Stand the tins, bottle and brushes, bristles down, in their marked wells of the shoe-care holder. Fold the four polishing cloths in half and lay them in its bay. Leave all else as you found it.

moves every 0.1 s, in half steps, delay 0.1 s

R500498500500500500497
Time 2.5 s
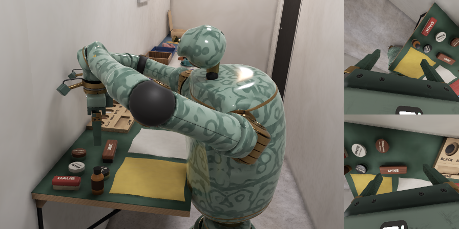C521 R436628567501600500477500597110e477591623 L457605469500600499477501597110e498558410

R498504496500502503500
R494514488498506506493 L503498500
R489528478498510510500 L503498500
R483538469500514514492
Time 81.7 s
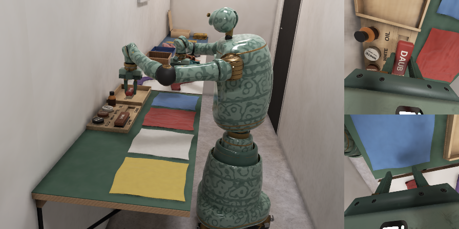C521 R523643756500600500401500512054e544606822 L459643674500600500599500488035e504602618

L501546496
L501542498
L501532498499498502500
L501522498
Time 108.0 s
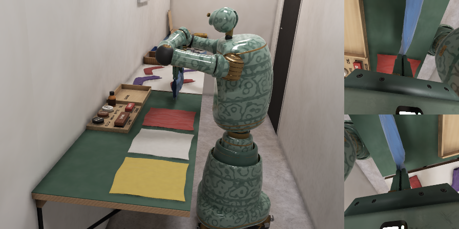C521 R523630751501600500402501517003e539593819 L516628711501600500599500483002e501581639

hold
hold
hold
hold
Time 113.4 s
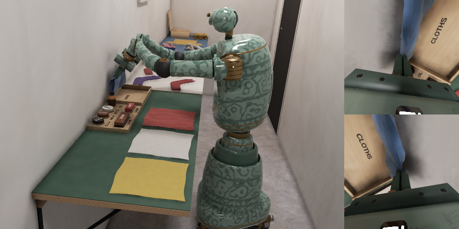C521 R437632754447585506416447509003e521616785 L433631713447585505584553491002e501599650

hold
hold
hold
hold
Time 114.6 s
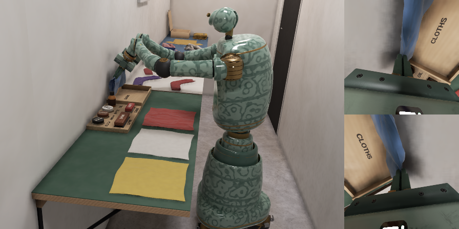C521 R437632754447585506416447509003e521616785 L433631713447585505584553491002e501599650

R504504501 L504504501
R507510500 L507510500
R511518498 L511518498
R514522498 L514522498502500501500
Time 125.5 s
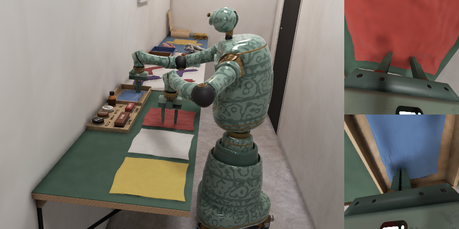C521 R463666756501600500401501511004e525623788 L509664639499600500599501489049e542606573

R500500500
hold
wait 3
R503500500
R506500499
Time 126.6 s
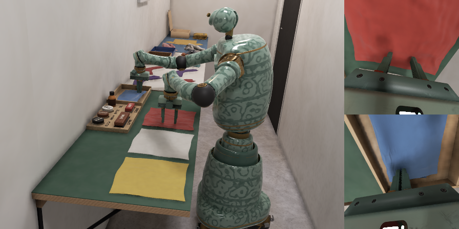C521 R465666756501600500401501511004e526624790 L509664639499600500599501489049e542606573

R514500498
R513500499
R512500501
R510500500
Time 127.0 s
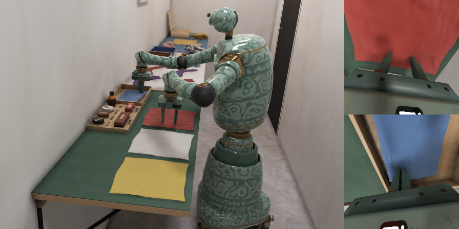C521 R467666755501600500401501511004e527624792 L509664639499600500599501489049e542606573

hold
hold
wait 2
R497500500
R494500501
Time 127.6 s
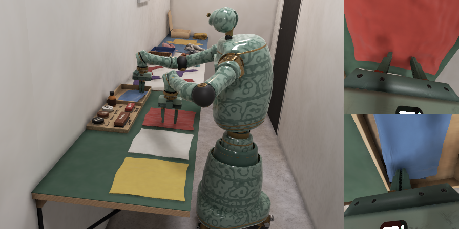C521 R468666755501600500401501511004e528624792 L509664639499600500599501489049e542606573

R492500501
R490500500
R489500502
R489500502
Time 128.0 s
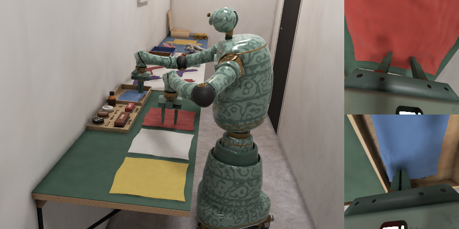C521 R466666756501600500401501511004e527624791 L509664639499600500599501489049e542606573

R489500502
R490500500
R492500501
R494500501
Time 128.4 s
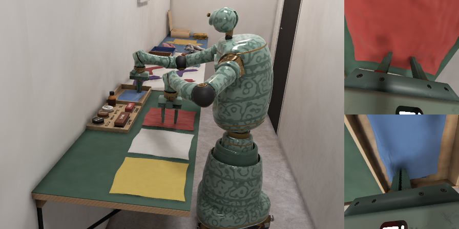C521 R463666756501600500401501511004e526623789 L509664639499600500599501489049e542606573

R497500500
hold
hold
R500488500
R500474500
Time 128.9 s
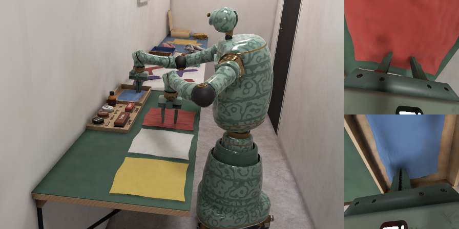C521 R463666756501600500401501511004e525623789 L509664639499600500599501489049e542606573

R500458500 L500500500
R503446500 L497500500
R503436500
R507432493500500500506
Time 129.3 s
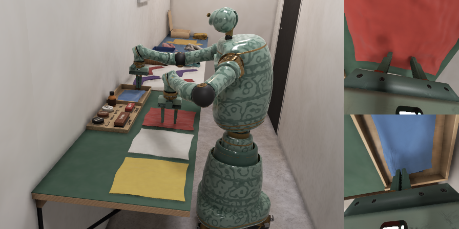C521 R463655756501600500401501511004e523616791 L509664639499600500599501489049e542606574

R521442470 L498498499
R538458446500500500507 L497500500
R549482427 L497500500
R556498417498500499506
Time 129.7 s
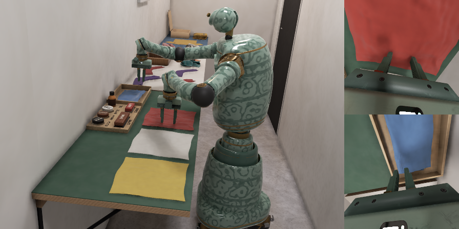C521 R469646746500600500401500511016e522610791 L508664639499600500599501489049e541606574

R558504414e492502477 L497498500
R559506412500500497507e489504470
R559506412e486502464 L497500500
R557506411500500500506
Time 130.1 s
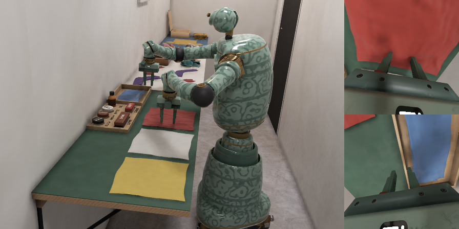C521 R482647727501600500401501511029e520610785 L508664639499600500599501489049e541606574

R558504414
R559506412498500499507 L500500500
R558506414 L497500500
R558506414500500500506e490500437 L497502500
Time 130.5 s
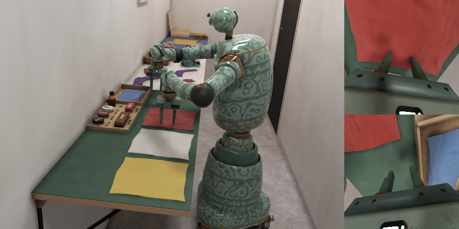C521 R494649709501600500401501511042e517609775 L507664639499600500599501489049e541606574

R558506414e492504434
R557512415 L502502501
R551526426498500499500 L502502501
R546540434 L500502500
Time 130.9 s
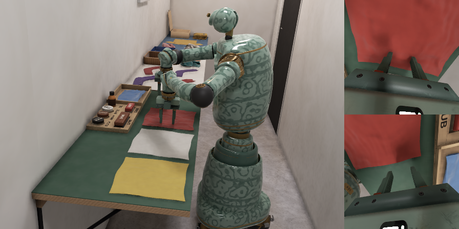C521 R505652691500600500401500511048e516610761 L507665639499600500599501489049e540606574

R538552449
R533558457498500499503e519550462 L503502500
R522552472e519548477 L502502501
R513540485 L502502501
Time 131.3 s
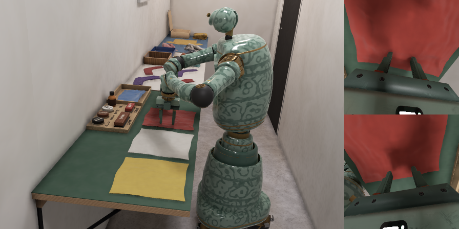C521 R512663682501600500401501511051e519619753 L507665639499600500599501489049e541607574

R506526495
R503514500 L500500500
R502506501
hold
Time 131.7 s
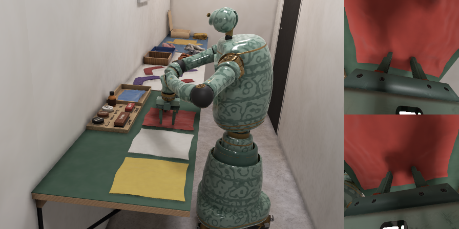C521 R513668681501600500401501511051e520622752 L507666639499600500599501489049e541607574

hold
R500498500
hold
R500502500 L500502500
R500504500 L500504500
R500506500 L503506500
R503506500 L503504500
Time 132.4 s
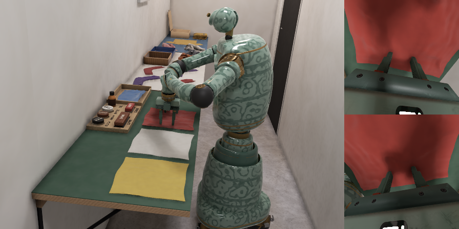C521 R513668681501600500401501511051e521623752 L507666639499600500599501489049e541607574

R503506500 L502504501
R503506500500500500497 L500506500
R503506500500500500496 L500506500
L500508500
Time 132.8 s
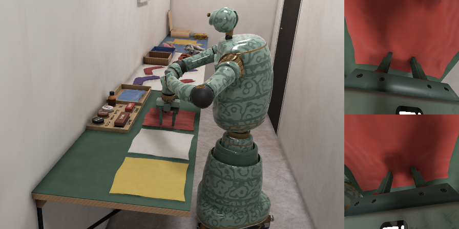C521 R513669681500600500401500511048e521623752 L507667639499600500599501489049e541607575

R500506500500500500503 L500506500
hold
hold
hold
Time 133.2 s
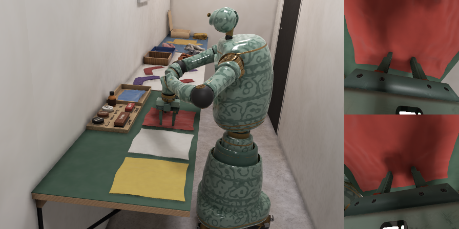C521 R513669681500600500401500511050e521623752 L507667639499600500599501489049e541607575

hold
hold
hold
R502504501501500498500 L500504500
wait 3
R502506501
R502506501500500500500
L500506500
hold
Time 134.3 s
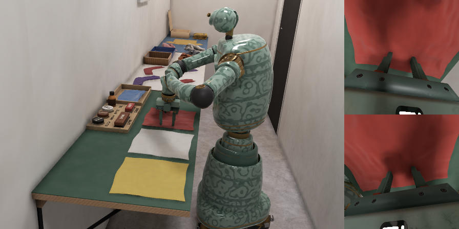C521 R513669681500600500401500511051e521623752 L507667639499600500599501489049e541607575

hold
hold
hold
L500504500
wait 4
R502506501500500497493 L500506500500500500494
hold
hold
R503506500500500500500 L500504500
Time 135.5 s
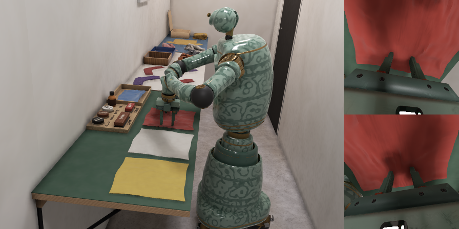C521 R513669681501600500401501511044e521623752 L507667639499600500599501489044e541607575

R502506501500500500493 L500504500500500500493
hold
L501506498
hold
R500506500501500498493 L501506498500500500493
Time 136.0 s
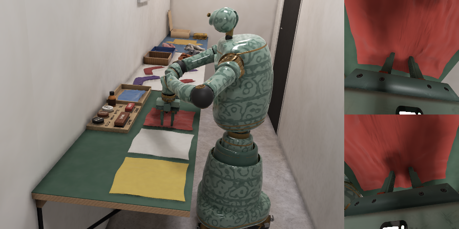C521 R513669681501600499401501511037e521623752 L507667639499600500599501489037e541607575

hold
L500504500
hold
R502506501500500500493 L500506500500500500493
hold
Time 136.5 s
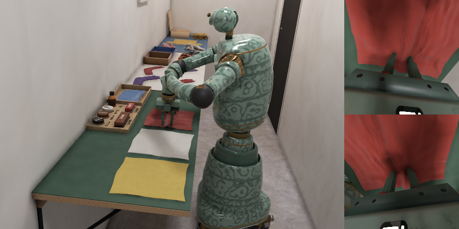C521 R513669681501600500401501511024e521623752 L507667639499600500599501489024e541607575

hold
hold
R502506501500500497494 L500506500500500500493
hold
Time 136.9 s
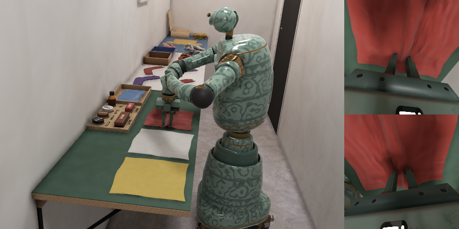C521 R513669681501600500401501511019e521623752 L507667639499600500599501489018e541607575

L501504498
hold
R502506501500500500493 L500506500500500500494
hold
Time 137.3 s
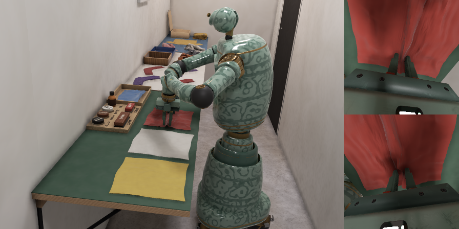C521 R513669681501600499401501511012e521623752 L507667639499600500599501489012e541607575

hold
hold
R503506500501500498496 L500504500500500500495
hold
hold
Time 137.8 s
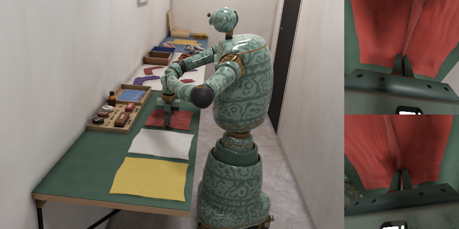C521 R513669681501600500401501511007e521623752 L507667639499600500599501489005e541607575

L501506498
R502506501500500500495 L501506498500500500495
hold
hold
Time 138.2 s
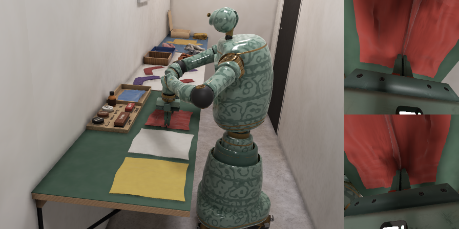C521 R513669681500600500401500511002e521623752 L507667639499600500599501489002e541607575

hold
hold
hold
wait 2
R502496501 L500494500
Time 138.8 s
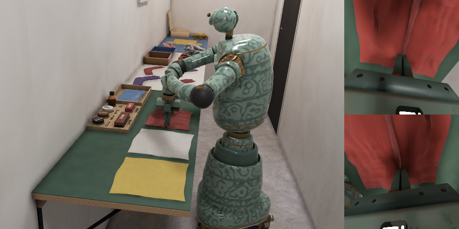C521 R513669681500600500401500511002e521623752 L507667639499600500599501489002e541607575

R502484501 L500482500
R502468501501502498500 L498466499
R502454501 L501452498
R502444501500502500500 L501442498
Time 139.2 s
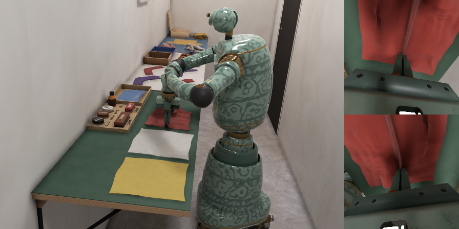C521 R513664681501600500401501512002e519618752 L507662639499600500599501489002e541605574

R502438501 L500440500500500497500
R500436500e488452496 L500438500500502497500
R500436500e491452496 L500436500
R502438501500502500500e491448499 L500436500
